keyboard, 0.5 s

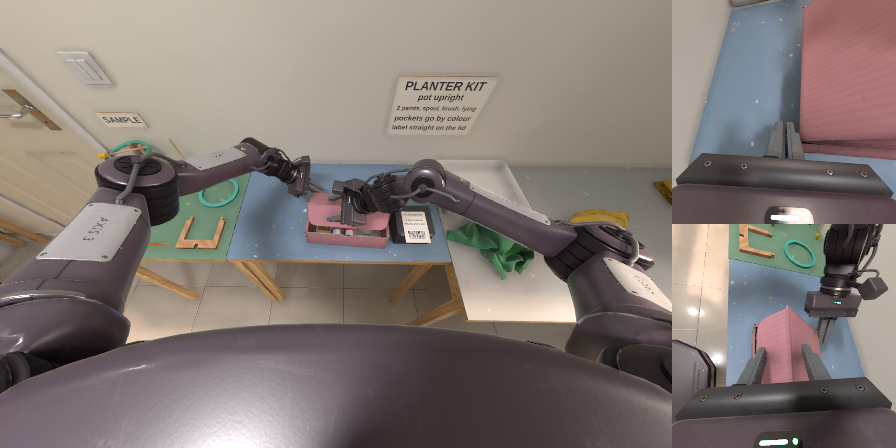R -11 521 373, -59 73 34, 6 -38 92, 50. L -59 624 527, 66 75 12, -8 22 -97, 4. Base. Head 0 58. Camera 685, 0 85 53, 100 0 0

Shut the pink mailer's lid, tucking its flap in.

R> f25 w1 x1 L> w1 z4
